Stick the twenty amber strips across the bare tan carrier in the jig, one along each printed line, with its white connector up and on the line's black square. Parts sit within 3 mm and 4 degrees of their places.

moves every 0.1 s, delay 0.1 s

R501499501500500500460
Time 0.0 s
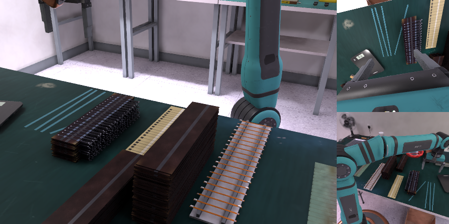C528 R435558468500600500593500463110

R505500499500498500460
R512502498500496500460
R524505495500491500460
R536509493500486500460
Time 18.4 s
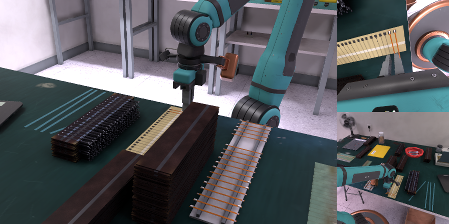C528 R516610465500600500543500590010

R536482459
R539486455
R540490452
R539495451
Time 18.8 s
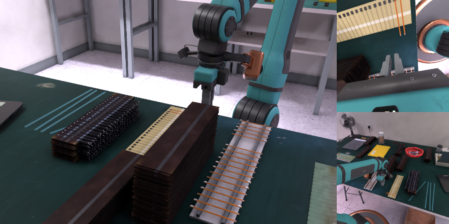C528 R529604449499600501543500590010

R536501451
R530508454
R525514458
R518518465
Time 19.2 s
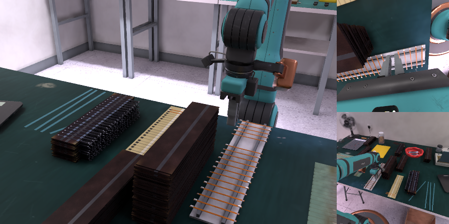C528 R542606431499600501543500590010

R513520472
R507518482
R503514490
R501509497
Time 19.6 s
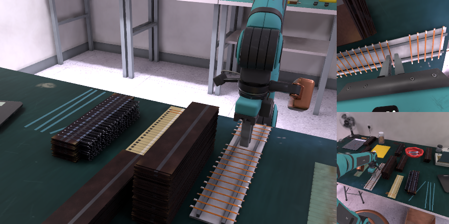C528 R546613422500600501543499590010

R501506499
hold
hold
R500499501
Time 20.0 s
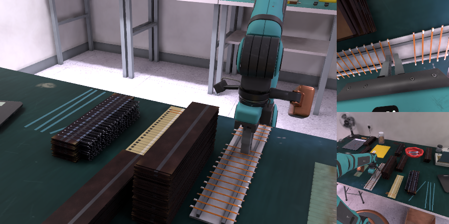C528 R546615421500600500543500590010

hold
hold
R500499501500500500490
hold
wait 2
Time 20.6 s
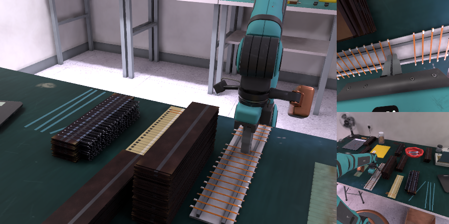C528 R546615421500600500543500590002

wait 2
R501495500
R501491501
R502487506
R502485511
R499483519
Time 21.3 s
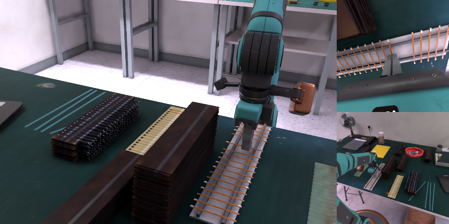C528 R547612422500600500543500590002

R494482525
R487484532
R481486536
R475490539
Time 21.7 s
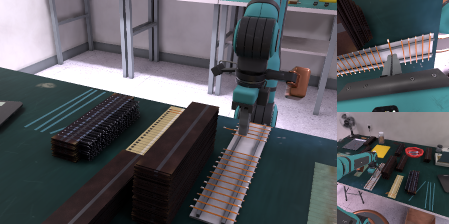C528 R544606432500600500542500591002

R471494542
R467499543
R464503543
R462507541
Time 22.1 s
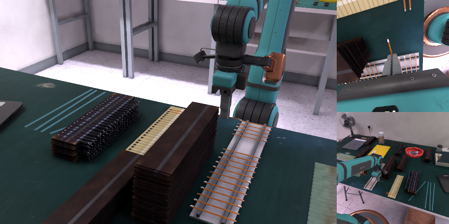C528 R533604447501600499542500591002

R462511539
R463514534
R465516530
R469517525
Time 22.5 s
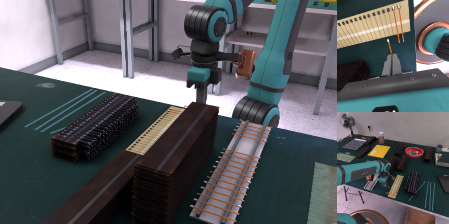C528 R519608460501600499542500591002

R475517521
R483515514
R490512508
R496509503
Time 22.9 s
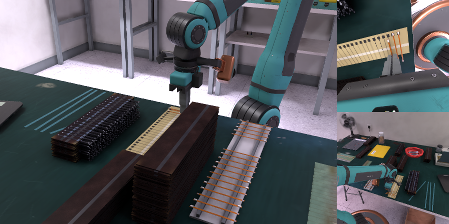C528 R510615467500600500543500590002

R499506501
R500503501
hold
hold
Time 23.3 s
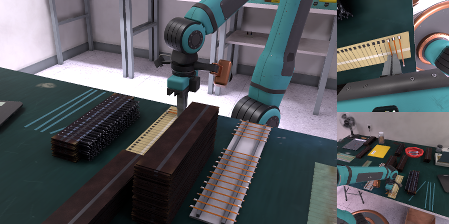C528 R509617468500600500543500590002

hold
R500499500500500500510
R500499500500500500508
hold
R501499501
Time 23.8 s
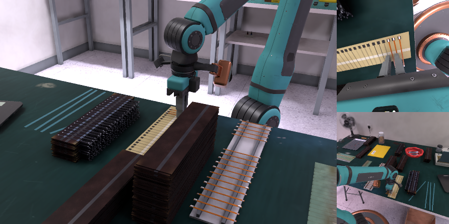C528 R509617467500600500543500590010

hold
hold
R500495501
R501491500
R506486497
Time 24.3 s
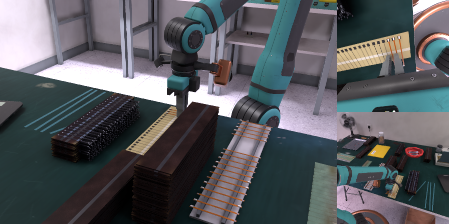C528 R509616468500600500543500590010

R512484492
R521482485
R528481477
R537481469
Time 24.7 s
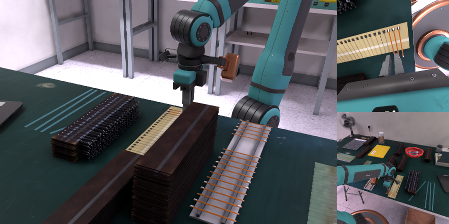C528 R516609462500600501543500590010

R542482463
R544485459
R541489456
R537495455
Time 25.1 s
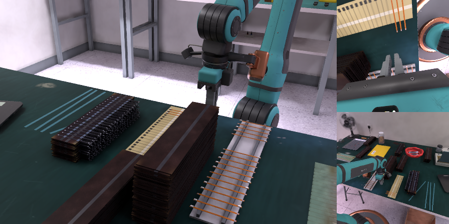C528 R532604447499600501543500590010

R532500454
R524504453
R517508453
R510512454
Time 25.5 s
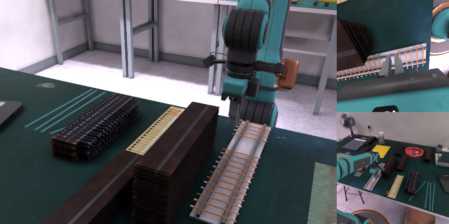C528 R541605430499600501543499590010

R506514458
R502516463
R500515470
R499514480
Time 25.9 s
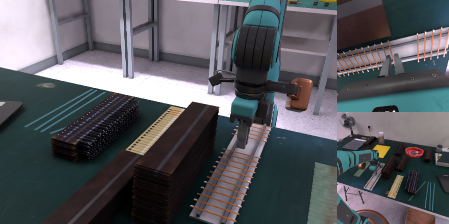C528 R543611415500600501543499590010

R499511489
R499508496
R500506499
hold
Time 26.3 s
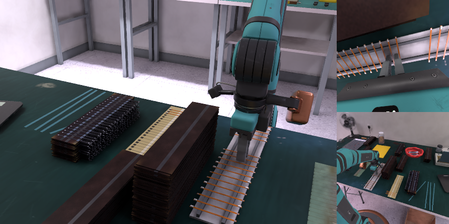C528 R542615412500600501543500590010

hold
hold
R500499501499500500490
hold
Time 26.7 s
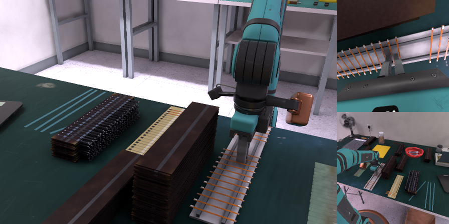C528 R542615412500600500543500590002

hold
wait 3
R500495500
R501491501
R505488507
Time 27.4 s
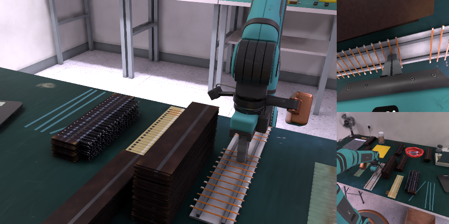C528 R542614412500600500543500590002

R509487515
R512486525
R513485533
R508486538
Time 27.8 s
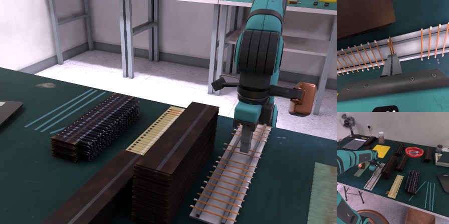C528 R545610418500600499543501590002

R501487541
R491490543
R483491543501500500500
R475494543
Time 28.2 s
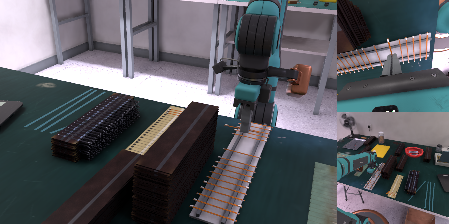C528 R545605434500600499542501591002

R469497542
R464501540
R461504538
R459508535
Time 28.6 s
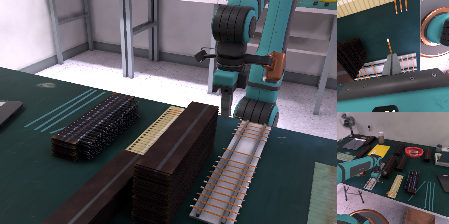C528 R533605449501600499542500591002

R459510532
R460513527
R462514523
R466515518
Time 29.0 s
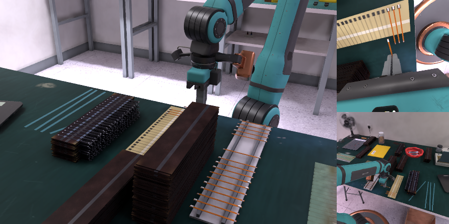C528 R519609460501600499542500591002

R472515514
R481514509
R489512505
R495509502
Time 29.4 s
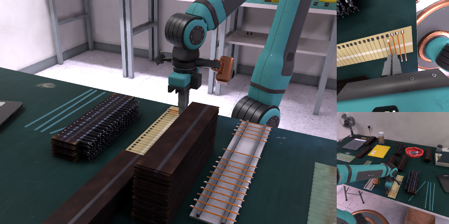C528 R509615465501600500542500591002

R498505501
hold
hold
hold
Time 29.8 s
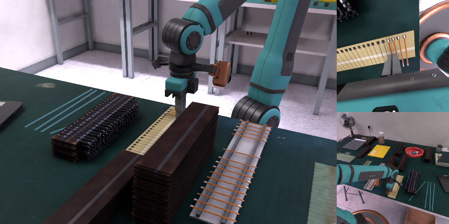C528 R508617465500600500542500591002

R501500500500500500510
R501500500500500500508
hold
R500499501
hold
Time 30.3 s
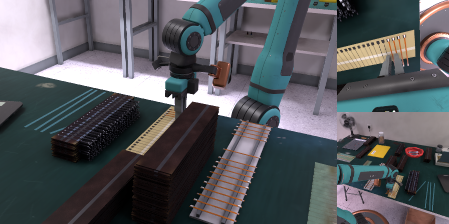C528 R508617465500600500542500591010

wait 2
R501495501
R501490500
R504480496
R508472490
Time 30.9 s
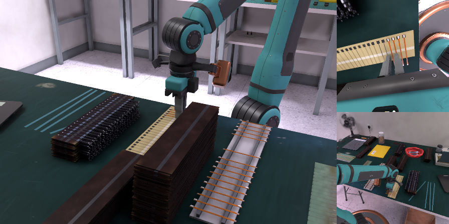C528 R508616465500600500542500591010

R515464483
R520459477
R524456471
R527455466
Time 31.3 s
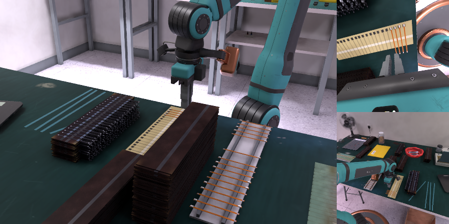C528 R514601458500600500543500590010

R530457462
R531462459
R531469457
R530478456
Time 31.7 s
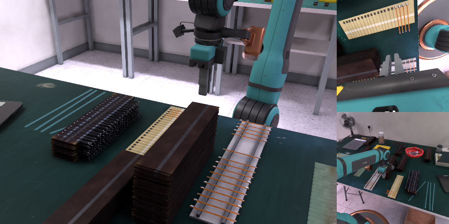C528 R525586443499600501543500590010

R528492456
R525506456
R520522457
R516535460
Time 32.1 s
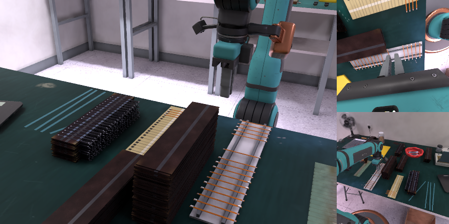C528 R535584426499600501543500590010

R512547464
R510552468
R507551473
R504546479
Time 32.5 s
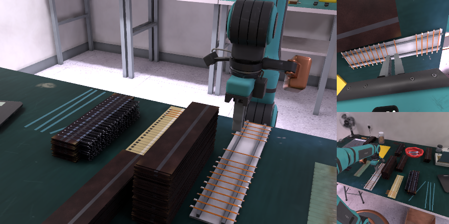C528 R539601413500600501543499590010

R502534486
R501523493
R500512498
R500506500
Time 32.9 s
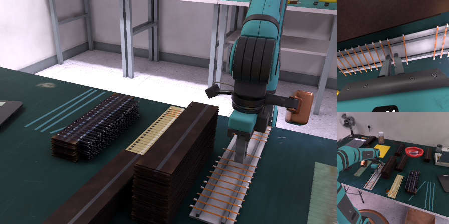C528 R540614408500600500543500591010

R500502500
hold
hold
R500500501
hold
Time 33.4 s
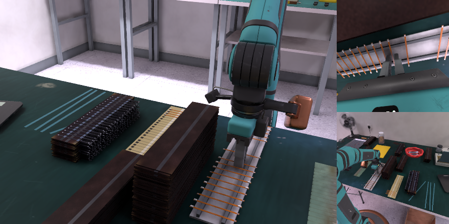C528 R540615408500600500542500591010

hold
R500499501500500500490
hold
hold
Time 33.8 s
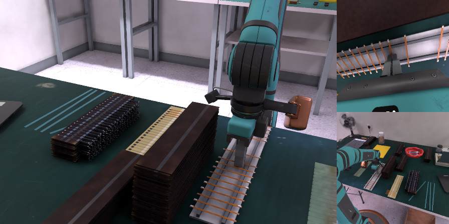C528 R540615408500600500542500591002

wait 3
R501495501
R501491501
R505488506
R509488511
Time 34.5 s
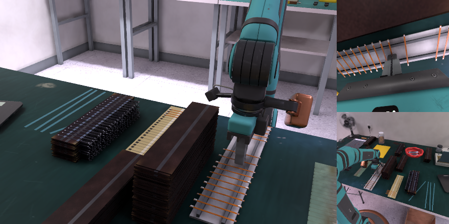C528 R540613408500600500542500591002

R513487520
R515487526
R514488533
R511488538
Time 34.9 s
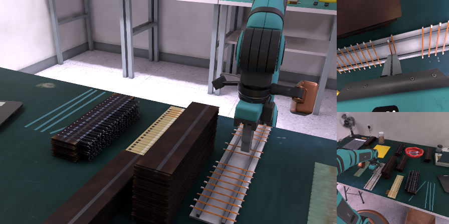C528 R546608417500600500542500591002

R503489542
R494490543
R484493544
R477494544
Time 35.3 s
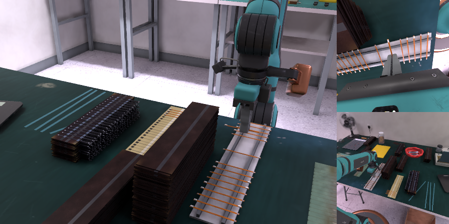C528 R544605433500600499542500591002

R471497544
R467499543
R462502540
R460504538
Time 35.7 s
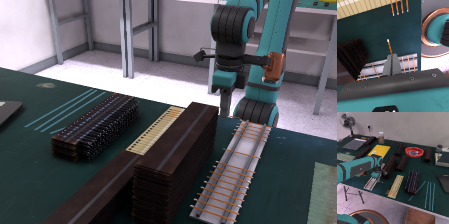C528 R533605449501600499542500591002

R459507534
R460509529
R461512522
R464514516
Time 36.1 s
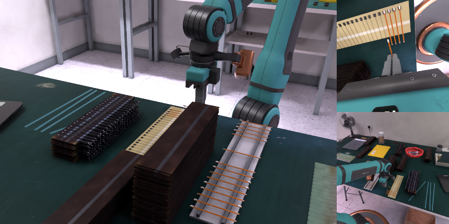C528 R518608460501600499542500591002

R468516510
R474516506
R482514502
R490511500
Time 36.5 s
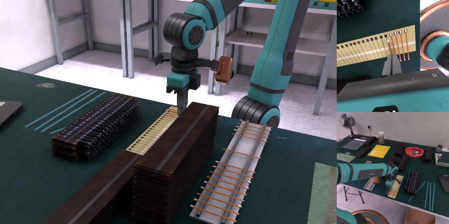C528 R508614462501600500542500591002

R496508500
R499506500
hold
hold
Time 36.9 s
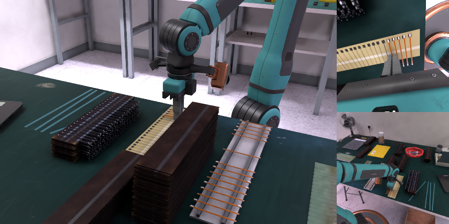C528 R507617462500600500542500591002

hold
R500499501500500500510
R500499501500500500508
hold
hold
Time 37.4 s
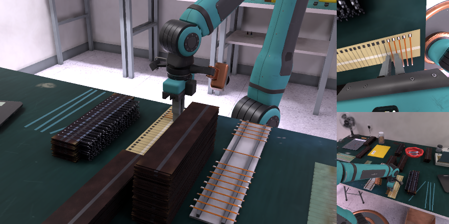C528 R507617462500600500542500591010

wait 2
R501495501
R501490500
R505480497
R509471493
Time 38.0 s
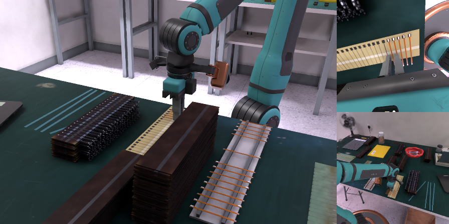C528 R507615462500600500542500591010

R515462487
R521457481
R526454474
R529454469
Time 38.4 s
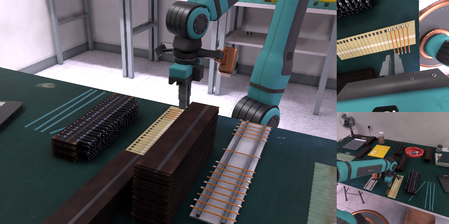C528 R513601456500600500543500590010

R530457463
R531462459
R531470455
R530480452
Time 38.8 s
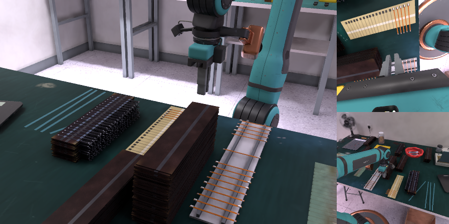C528 R524585442499600501543500590010

R527494451
R524508451
R519524453
R516537455
